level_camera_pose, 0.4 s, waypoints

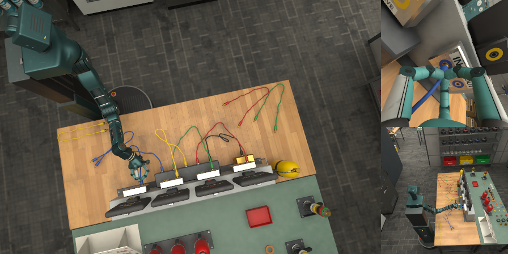R -298 1321 -140, 21 32 -92, -81 -47 -35, 0, tips 0 -10 135, 6 3 136, -7 4 135. Base. Camera 1482, 0 99 14, 100 0 0
R426830215521532408419453465000t500500500i500500500m500500500 B500500500

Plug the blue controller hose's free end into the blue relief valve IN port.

R426830216522532408419453464010t500516488i479488479m521488479
